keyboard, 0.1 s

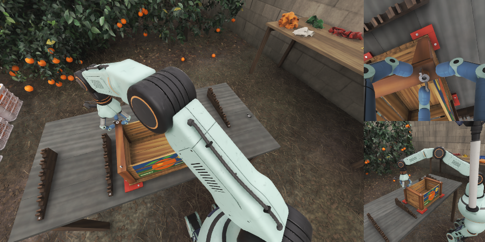R -303 538 407, 0 100 0, 56 0 83, 37, tips 0 -27 132, 23 13 132, -23 13 132. Base. Head -18 52. Camera 721, 0 79 62, 100 0 0

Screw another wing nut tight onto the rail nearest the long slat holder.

> q12
